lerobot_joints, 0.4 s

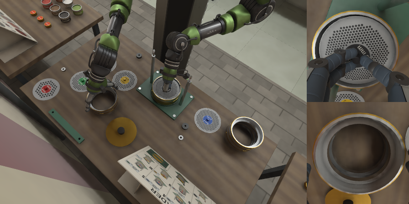R joints -11 -9 93 -25 -51 -138, 458 -186 59, 0 0 -100, -94 35 0, 126, tips 0 -85 139, 12 84 141, -12 84 141. L joints -46 -25 109 -34 -61 -119, 297 75 78, -1 1 -100, 100 8 -1, 4, tips 0 12 145, 12 -9 147, -12 -9 146. Torso joints 751. Base. Camera 788 147 851, -45 -12 -89, -35 93 6
{"right_j1.pos": -10.7, "right_j2.pos": -8.9, "right_j3.pos": 92.7, "right_j4.pos": -25.4, "right_j5.pos": -50.8, "right_j6.pos": -138.4, "right_grip.pos": 100, "right_thumb_x.pos": 0.0, "right_thumb_y.pos": -84.8, "right_thumb_z.pos": 139.5, "right_index_x.pos": 11.5, "right_index_y.pos": 83.8, "right_index_z.pos": 141.0, "right_middle_x.pos": -11.5, "right_middle_y.pos": 83.7, "right_middle_z.pos": 141.2, "left_j1.pos": -45.8, "left_j2.pos": -25.0, "left_j3.pos": 108.6, "left_j4.pos": -34.3, "left_j5.pos": -60.8, "left_j6.pos": -119.0, "left_grip.pos": 3, "left_thumb_x.pos": 0.0, "left_thumb_y.pos": 11.6, "left_thumb_z.pos": 145.3, "left_index_x.pos": 11.5, "left_index_y.pos": -9.5, "left_index_z.pos": 146.8, "left_middle_x.pos": -11.5, "left_middle_y.pos": -8.7, "left_middle_z.pos": 146.5, "t1.pos": 751.5, "forward.pos": 0.0, "left.pos": 0.0, "turn_left.pos": 0.0}

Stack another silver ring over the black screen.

{"right_j1.pos": -10.7, "right_j2.pos": -8.7, "right_j3.pos": 91.4, "right_j4.pos": -25.7, "right_j5.pos": -49.8, "right_j6.pos": -137.9, "right_grip.pos": 100, "right_thumb_x.pos": 0.0, "right_thumb_y.pos": -77.2, "right_thumb_z.pos": 144.4, "right_index_x.pos": 11.5, "right_index_y.pos": 73.0, "right_index_z.pos": 147.1, "right_middle_x.pos": -11.5, "right_middle_y.pos": 76.8, "right_middle_z.pos": 144.6, "left_j1.pos": -45.9, "left_j2.pos": -24.5, "left_j3.pos": 105.9, "left_j4.pos": -35.0, "left_j5.pos": -59.0, "left_j6.pos": -117.4, "left_grip.pos": 2, "left_thumb_x.pos": 0.0, "left_thumb_y.pos": 11.6, "left_thumb_z.pos": 145.3, "left_index_x.pos": 11.5, "left_index_y.pos": -9.5, "left_index_z.pos": 146.8, "left_middle_x.pos": -11.5, "left_middle_y.pos": -8.7, "left_middle_z.pos": 146.5, "t1.pos": 751.5, "forward.pos": 0.0, "left.pos": 0.0, "turn_left.pos": 0.0}
